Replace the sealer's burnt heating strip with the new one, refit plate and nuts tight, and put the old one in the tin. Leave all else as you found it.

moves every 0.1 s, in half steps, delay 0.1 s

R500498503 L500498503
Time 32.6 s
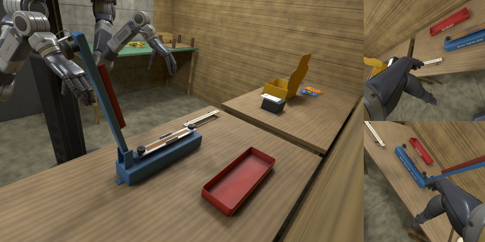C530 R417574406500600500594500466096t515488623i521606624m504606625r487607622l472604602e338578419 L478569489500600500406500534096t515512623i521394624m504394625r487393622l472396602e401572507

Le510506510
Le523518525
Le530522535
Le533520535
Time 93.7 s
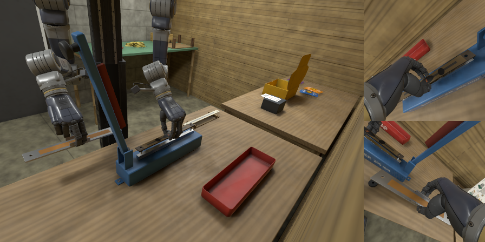C530 R424597379500600500571500430032t516522625i524569625m507569625r490543556l478542551e381576462 L497604406503600497429505570019t515475624i523441625m506441625r490458556l478458551e475577502

L499492501
L497494500
Rt502537486
hold
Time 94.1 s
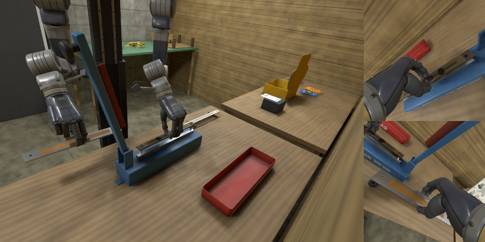C530 R424597379500600500571500430032t516522625i524569625m507569625r490543556l478542551e381576462 L497603405503600497429505570019t515475624i523441625m506441625r490458556l478458551e475577501

Lt501484496m500508498r500499500
hold
hold
hold
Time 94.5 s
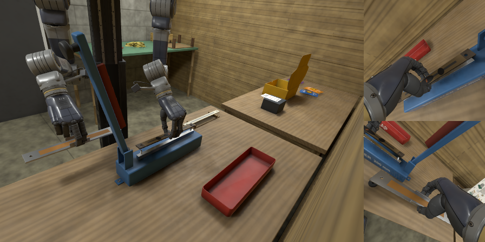C530 R424597379500600500571500430032t515522624i524569625m507569625r490543556l478542551e381576462 L497603405503600497429505570019t515475624i523441625m506441626r490457556l478458551e475577501

L520486495
L544476486
L576482475
L598494467
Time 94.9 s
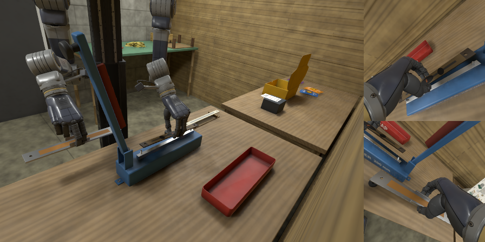C530 R424597379500600500571500430032t515522624i524569625m507569625r490543556l478542551e381576462 L503600403503600497429505570019t515475624i523441625m506441626r490457556l478458551e474577496

L610498465500498500500
L613498462
L613498462
L613498462e526474423
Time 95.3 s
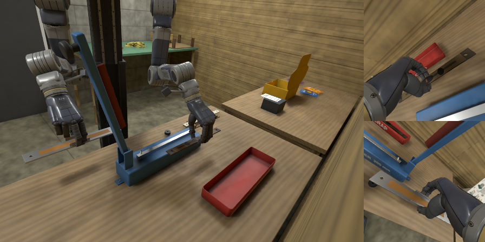C530 R425597379500600500571500430032t515522624i524569625m507569625r490543556l478542551e381576462 L525600395503600497428504570019t515475624i523441625m506441626r490457556l478458551e476575484

L611498463
L611498463499498499500
L607506464
L594520468
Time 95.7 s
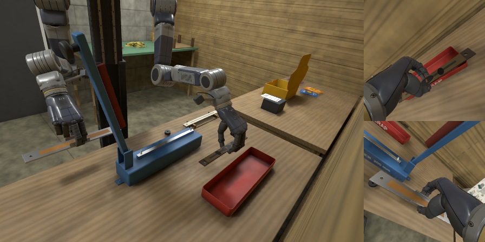C530 R424597379500600500571500430032t515522624i524569625m507569625r490543556l478542551e381576462 L550600386503600497428504569019t515475624i523441625m506441626r490457556l478458551e485567467

L558540480
L524556494t500484496i499507498m500508496
L503552500
L497538503
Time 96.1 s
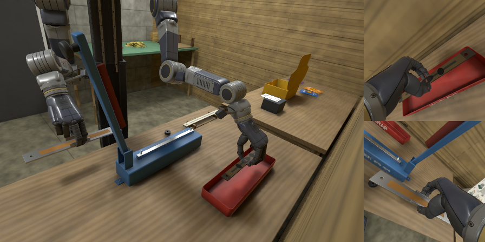C530 R425597379500600500571500430032t515522624i524569625m507569625r490543556l478542551e381576462 L565609381503600497428504569019t515475624i523441625m506441626r490457556l478458551e493561461

L497520503
hold
hold
hold
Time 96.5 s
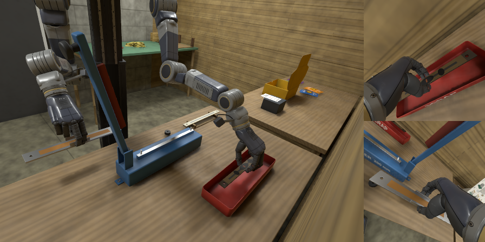C530 R425597379500600500571500430032t515522624i524569625m507569625r490543556l478542551e381576462 L565614382503600497428505569019t514475624i524441625m507441626r490457556l478458551e494562461

hold
hold
L497498500
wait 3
L498516504
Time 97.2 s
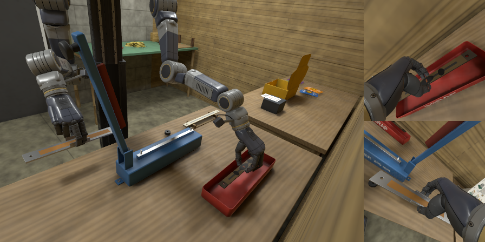C530 R425597379500600500571500430032t515522624i524569625m507569625r490543556l478542551e381576462 L564614381504600497428505569019t514475624i524441625m507441626r490457556l478458551e494562461

L498536504
L500544503
L500540503500500500500
L500530503t502484496m499509496
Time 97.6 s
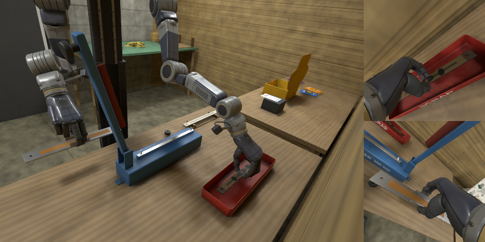C530 R425597379500600500571500430032t515522624i524569625m507569625r490543556l478542551e381576462 L564622382503600497428505569019t514475624i524441625m507441626r490457556l478458551e494562462

L500520503
hold
hold
L497502503
hold
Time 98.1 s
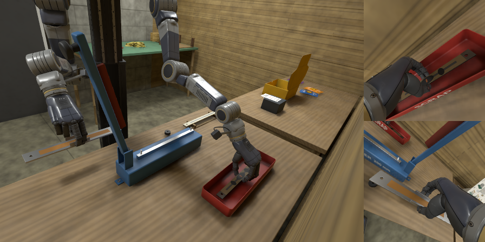C530 R424597379500600500571500430032t515522624i524569625m507569625r490543556l478542551e381576462 L564625382503600497428505569019t515475624i524441625m506441626r490457556l478458551e496561461

Lt501488497i499505498m500507496
Lt500496499i500502499m500502499
Lt500501500i500499500m500499500
Lt500502500i500498500m500498500
L497498503t500504500i500497500m500497500
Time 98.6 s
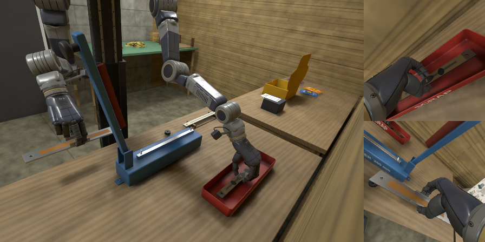C530 R425597379500600500571500430032t515522624i524569625m507569625r490543556l478542551e381576462 L565626382503600497428505569022t515476624i524439625m507439626r490457556l478458551e496561461

Rt504537486i498481494 L497484503t500505500i500496500m500497500
L500466503t500513500i500485500m499484499r500501502l500502504
L500446503t500510500i500485500m500484499r500502506l500501503
L499430501t500504500i500489500r500501504l501502506
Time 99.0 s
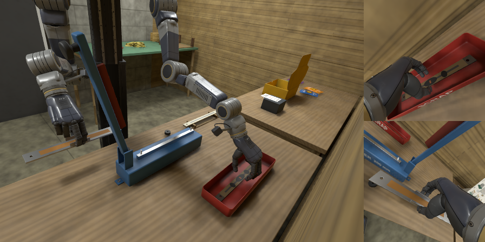C530 R425597379500600500571500430032t515522624i524569625m507569625r490543556l478542551e381576462 L564619382503600497428505569046t515487624i524426625m506426626r490458559l478460554e494562462

L497416503t500498500l501501504
L497412511r500500502l501501504
L487432548l500500502
L477456589r500500502l500500502
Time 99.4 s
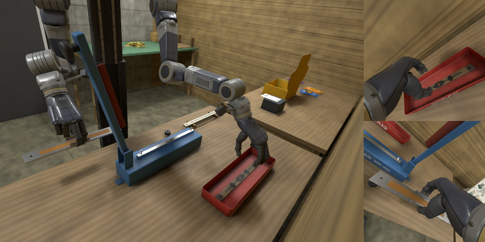C530 R425597379500600500571500430032t515522624i524569625m507569625r490543556l478542551e381576462 L563602386504600497428505569048t515485624i524422626m507421625r490459562l479461558e491564464

L470480611r500500502
L469494618r500500502
L469500621
L470502620r500501501
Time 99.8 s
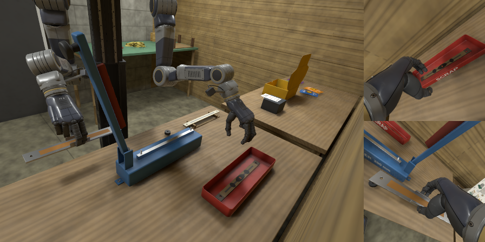C530 R424597379500600500571500430032t515522624i524569625m507569625r490543556l478542551e381576462 L557599408504600496428505569048t515485624i524422626m507421625r490459565l479461560e485572477

L470502620r500501501
L469502618501502501500
L469502621r500500501
L469502621
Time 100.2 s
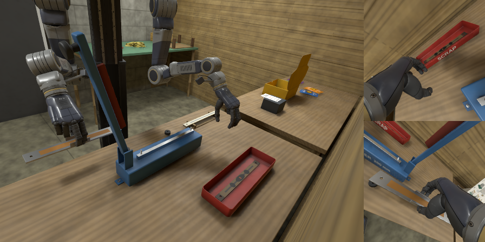C530 R425597379500600500571500430032t515522624i524569625m507569625r490543556l478542551e381576462 L550599437504600497428505570048t515485624i524422626m507421625r490460566l479461560e474577503

L467502619
Rt505537486 L469500618
L469500618e444472586
L470502617
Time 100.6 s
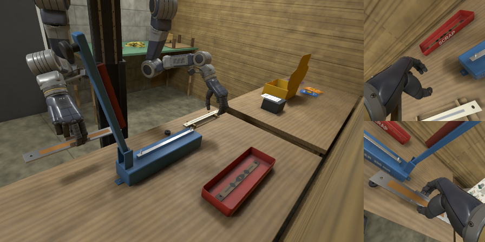C530 R425597379500600500571500430032t516522625i524569625m507569625r490543556l478542551e381576462 L543599460504600497428505570048t515485624i524422626m507421625r490460566l479461560e464575518

L472512610
L474526597
L483546560
L494562525
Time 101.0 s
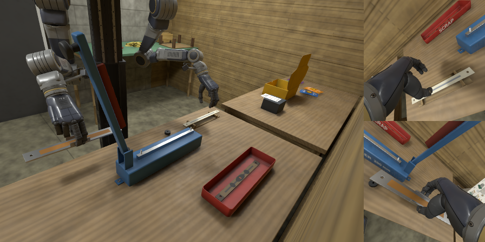C530 R425597379500600500571500430032t516522625i524569625m507569625r490543556l478542551e381576462 L538603482504600497428505570048t515485624i524422626m507421625r490460566l479461560e451566534

L497556506
L500540500
L500520500
L499504501500502500500
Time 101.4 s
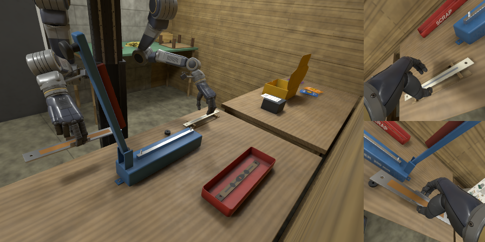C530 R425597379500600500571500430032t516522625i524569625m507569625r490543556l478542551e381576462 L537614483503600497428504570048t515485624i524422626m507421625r490460566l479461560e448564537

hold
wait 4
L500500500
hold
hold
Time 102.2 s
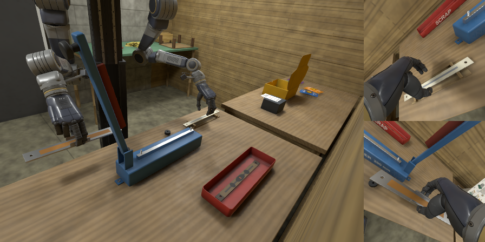C530 R425597379500600500571500430032t516522625i524569625m507569625r490543556l478542551e381576462 L537614483503600497429504570048t515485624i524422626m507421625r490460566l479461560e449564537

hold
L501516501t500495500i500505500m500505500
L504534502
L504536502i500505500m500505500
L501530501t500496500i500506500m500505500
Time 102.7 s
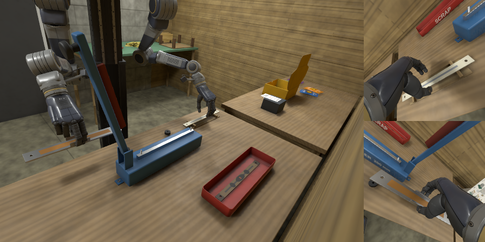C530 R425597379500600500571500430032t516522625i524569625m507569625r490543556l478542551e381576462 L538618484503600497429504570041t515482624i524426626m507425625r490460566l479461560e449564536

L499520501i500505500m500505500
L499512501t500497500i500506500m500505500
Lt500497500i500506500m500505500
Lt500496500i500506500m500505500
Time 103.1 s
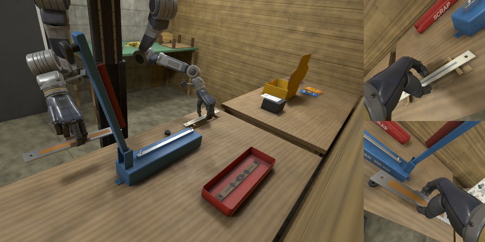C530 R425597379500600500571500430032t516522625i524569625m507569625r490543556l478542551e381576462 L538623484503600497429504570030t515478624i524433626m506432625r490460566l479461560e450564536

Lt500496500i500506500m500505500
Lt500496500i500506500m500505500
Lt500501500i500501500m500505500
L499500501m500505500
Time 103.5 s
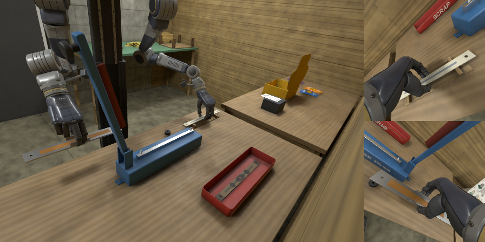C530 R425597379500600500571500430032t516522625i524569625m507569625r490543556l478542551e381576462 L538623484503600497429504570022t515475624i524439626m507438625r490460566l479461560e450564536

Lt500496499i499504499m500501499
Lt501488498i499507498m500502498r500500498l500500498
Lt502482496i499509497m499504497r500500497l501500497
Lt502482495i499509497m499506497
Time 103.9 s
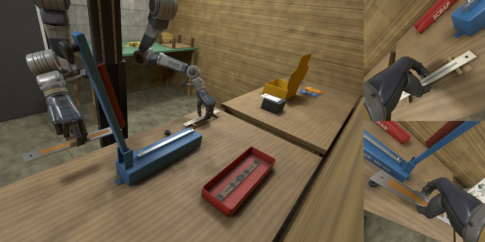C530 R425597379500600500571500430032t516522625i524569625m507569625r490543556l478542551e381576462 L538623484503600497429504570020t515475624i524440626m507439625r490460566l479461559e450564536

Lt502483496i498510497r500500497l501499497
Lm500507498r500500497
Rt503537486 Lr500500497l500500498
L500494500r500500497l500500498
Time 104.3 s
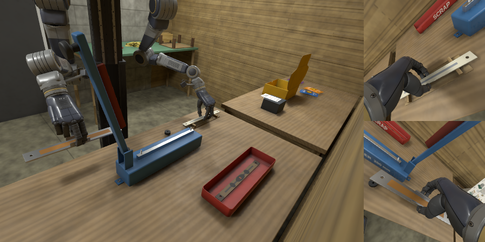C530 R425597379500600500571500430032t516522625i524569625m507569625r490543556l478542551e381576462 L538623484503600497429504570019t515474624i524440626m506439625r490460561l479460555e450564536

L500488500
L499476501r500499497l500499498
L497464503
L499442501
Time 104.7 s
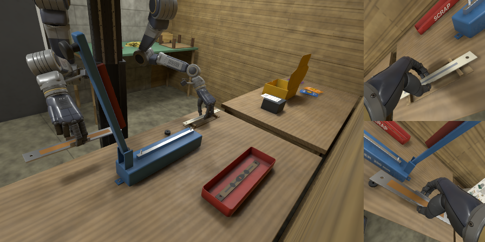C530 R425597379500600500571500430032t516522625i524569625m507569625r490543556l478542551e381576462 L538621484503600497429504570019t515474624i524440626m506439625r491460559l479460553e450564536

L497424497r499499499l500499499
L488420478
L474426453
L459454428500498500500r500499499
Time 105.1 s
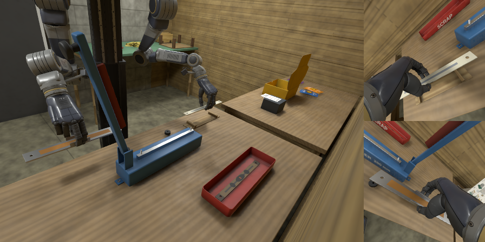C530 R425597379500600500571500430032t516522625i524569625m507569625r490543556l478542551e381576462 L537606481503600497429504570019t515474624i524440626m506440625r490458557l478459552e449564536

L451486411
L449498403
L446498400
L446500402499498501500
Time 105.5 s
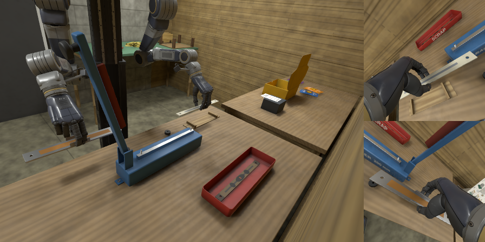C530 R424597379500600500571500430032t516522625i524569625m507569625r490543556l478542551e381576462 L526600460503600497428504570019t515474624i524440626m506440625r490458556l478458551e454567533

L446500402
L446498402
L446500402
L446500402
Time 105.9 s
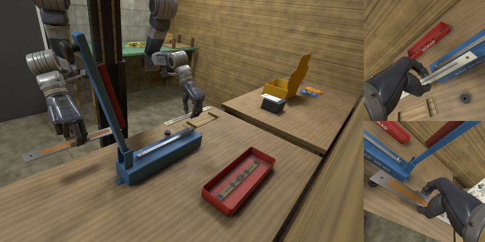C530 R425597379500600500571500430032t516522625i524569625m507569625r490543556l478542551e381576462 L515600440503600497428504569019t515474624i524440626m506440625r490458556l478458551e461572527

L447498404
L450498410500498500500
L454498417
L459502428
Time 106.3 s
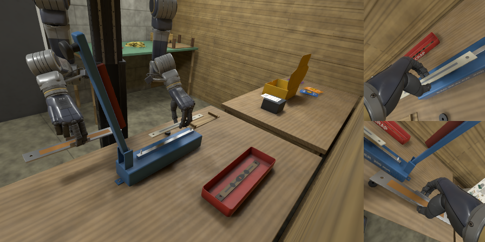C530 R425597379500600500571500430032t516522625i524569625m507569625r490543556l478542551e381576462 L504600418503600497427504568019t515474624i524440626m506440625r490458556l478458551e473577512

L469506444
L481514468
L492522488
L499514499
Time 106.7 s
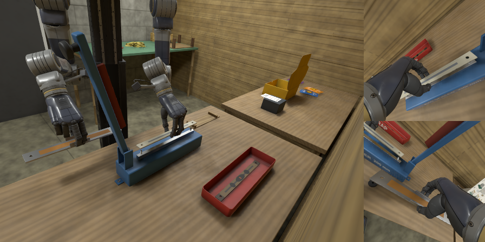C530 R424597379500600500571500430032t516522625i524569625m507569625r490543556l478542551e381576462 L497603405503600498427504568019t515474624i524440626m506440625r490458556l478458551e479577500

L500504503
hold
hold
hold
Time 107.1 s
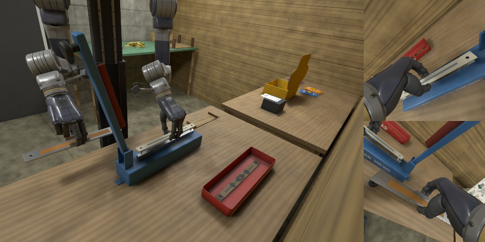C530 R424597379500600500571500430032t516522625i524569625m507569625r490543556l478542551e381576462 L497604405503600497427504568019t515474624i524440626m506440625r490458556l478458551e479577500

L500502503
L500504503497498500500
L500506503
L500508503500500500500
L500508503
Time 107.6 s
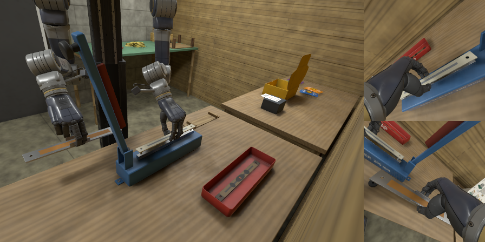C530 R424597379500600500571500430032t516522625i524569625m507569625r490543556l478542551e381576462 L497605405503600496426505568019t515474624i524440626m506440625r490458556l478458551e479577501

L500506503
hold
hold
L499500501
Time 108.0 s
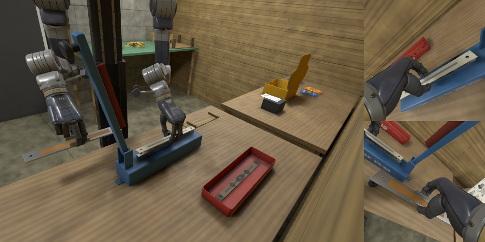C530 R424597379500600500571500430032t516522625i524569625m507569625r490543556l478542551e381576462 L497607405503600497427505568019t515474624i524440626m506440625r490458556l478458551e478577502

hold
hold
hold
L500502503
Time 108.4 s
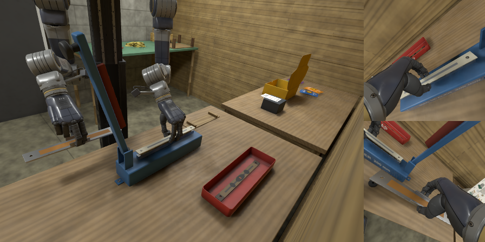C530 R424597379500600500571500430032t516522625i524569625m507569625r490543556l478542551e381576462 L497607405503600497427505568019t515474624i524440626m506440625r490458556l478458551e478577502

L500506503
L500508503
L500506503
hold
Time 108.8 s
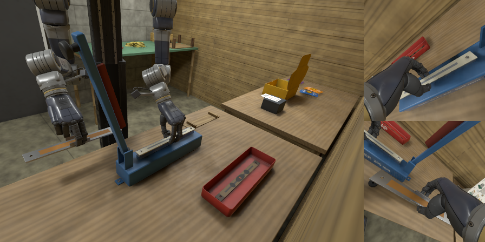C530 R424597379500600500571500430032t516522625i524569625m507569625r490543556l478542551e381576462 L497608405503600497427504568019t515474624i524440626m506440625r490458556l478458551e478577502

hold
hold
Rt502537486m499484494 L500502500
L500506500
L500506503
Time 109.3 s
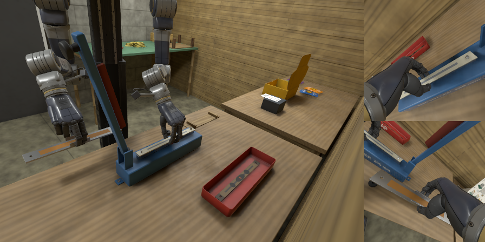C530 R424597379500600500571500430032t515522624i524569625m507569625r490543556l478542551e381576462 L497609405503600497427504568019t515474624i524441626m506440625r490458556l478458551e478577502

hold
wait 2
L499502501t501491498i499505498m500503499
L499500501t501500500i500501500m500501500
L499492501t500501500i500498500m500498500
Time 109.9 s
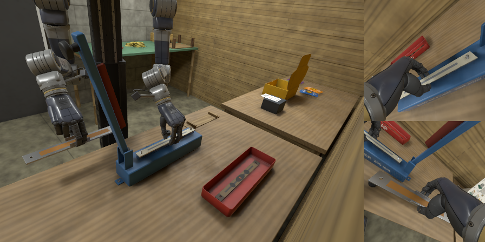C530 R424597379500600500571500430032t514522624i524569625m507569625r490543556l478542551e381576462 L497610405503600496427505568020t515475624i524440626m507439625r490458556l478458551e478577502

L499482501t500502500i500497500m500497500
L500468500t500503500i500496500m500496500
R503498506 L501460507t500507500i500489500m500491500r500501502l500501502
R522498518t505537486m499483493 L512462530t500513500i500483500m500484500r500503503l500502504
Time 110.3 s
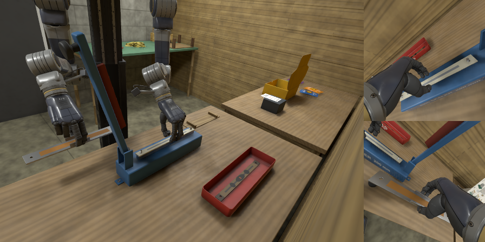C530 R425597379500600500571500430032t514522624i524569625m507569625r490543556l478542551e381576462 L497604405503600496427505568030t515479625i524434626m507434626r490458557l478459552e479577501

R544498532 L524470557t500508500r500501506l500501503
R569498550 L537482586501502501500t500503500r500501504l501502503
R588498563 L547494607503502503500l501502503
R597498567 L549500616501502501500t500499500r500500502l501501503
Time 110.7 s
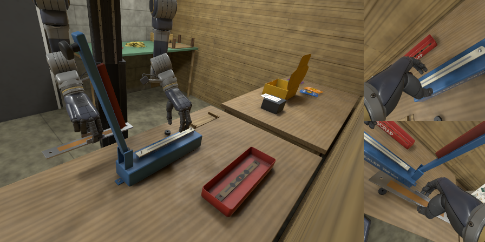C530 R436598387500600500571500430032t515522624i524569625m507569625r490543556l478542551e379576464 L503599420502600497427504568051t515487625i524421626m507421626r490460562l479461556e474577510

R599500569 L549502616501502501500r500500502
R602500569 L550502613503502500500r500500502
R602500569 L548500606503502500500r500500502l500500501
R602500569 L542500593r500500502
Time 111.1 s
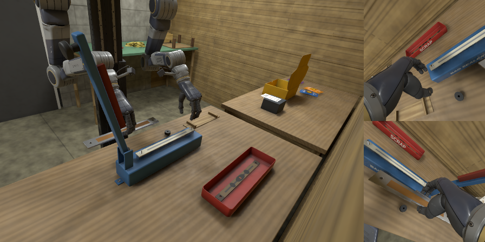C530 R459598402500600500571500430032t515522624i524569625m507569625r490543556l478542551e377576458 L514600445501600498428502570051t515486625i524420626m507420626r490460564l479461558e460571529

R602500563 L533500579l500499501
R602500532499500499500 L524500560503502500500
R599502500497500497500 L517500541
R584502475497500494500 L508500520501500501500
